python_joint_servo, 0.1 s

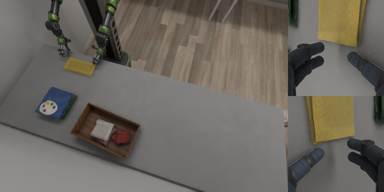R joints -5 -28 96 13 -59 -12, 358 -148 825, 74 26 -62, 64 0 76, 35, tips 0 -27 146, 12 25 147, -12 25 146. L joints -4 -28 96 12 -59 -12, 359 152 825, 74 -26 -62, -64 0 -77, 35, tips 0 26 146, 12 -25 147, -12 -25 146. Torso joints 788. Base. Camera 887 732 1835, -33 -9 -94, -28 96 1
right.servo_j([-0.084, -0.492, 1.678, 0.223, -1.026, -0.206])
right.gripper.move(0.035)
right.move_thumb(0.000, -0.027, 0.146)
right.move_index(0.012, 0.025, 0.147)
right.move_middle(-0.012, 0.025, 0.146)
left.servo_j([-0.072, -0.490, 1.678, 0.216, -1.026, -0.212])
left.gripper.move(0.035)
left.move_thumb(0.000, 0.026, 0.146)
left.move_index(0.012, -0.025, 0.147)
left.move_middle(-0.012, -0.025, 0.146)
torso.move(0.788)
base.move(0.000, 0.000, 0.000)

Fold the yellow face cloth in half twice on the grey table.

right.servo_j([-0.065, -0.505, 1.687, 0.227, -1.025, -0.227])
right.move_thumb(0.000, -0.026, 0.146)
right.move_index(0.012, 0.026, 0.147)
right.move_middle(-0.012, 0.026, 0.147)
left.servo_j([-0.049, -0.506, 1.691, 0.220, -1.028, -0.236])
left.move_thumb(0.000, 0.027, 0.145)
left.move_index(0.012, -0.026, 0.147)
left.move_middle(-0.012, -0.026, 0.147)
